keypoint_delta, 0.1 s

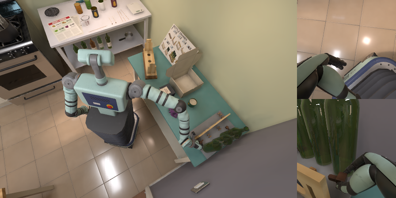R 473 1175 178, 55 71 45, 63 1 -78, 8, tips 13 25 104, 13 55 105, 6 37 57. L -531 1568 550, 79 62 -1, 61 -78 -13, 81, tips 13 10 103, 18 -89 104, 3 -90 105. Base. Camera 2036, 4 90 43, 100 -4 0

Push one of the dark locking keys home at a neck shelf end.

R501488500504499495493499508t500508498i501492498m500500499 L500500500500500500500501500t500500500i500500500m500500500 B500500500
